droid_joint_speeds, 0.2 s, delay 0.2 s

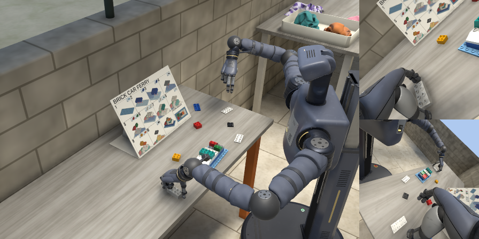R joints 101 95 -83 104 128 -93 -64, 358 -422 164, 0 0 -100, 18 98 0, 76, tips 15 1 124, 24 92 125, 7 92 125, -10 40 66, -22 39 59. L joints 88 54 -96 98 82 -46 10, 590 206 22, 0 0 -100, -80 60 0, 80, tips 15 1 124, 24 -95 125, 6 -95 125, -10 -40 66, -21 -39 60. Torso joints 506. Base. Camera 472 1349 1177, 7 -82 -57, -100 -9 0

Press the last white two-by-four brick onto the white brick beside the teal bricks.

[0.00, 0.00, 0.00, 0.00, 0.00, 0.00, 0.00, 0.21, 0.000, 0.000, 0.000, 0.000, 0.000, 0.000, 0.000, 0.000, 0.000, 0.000, 0.000, 0.000, 0.000, 0.000, 0.000, 0.01, -0.02, -0.01, 0.00, -0.03, -0.03, 0.02, 0.40, 0.000, -0.052, 0.000, 0.000, 0.050, 0.000, 0.000, 0.052, 0.000, 0.000, 0.000, 0.000, 0.000, 0.000, 0.000, 0.000, 0.000, 0.000, 0.00]
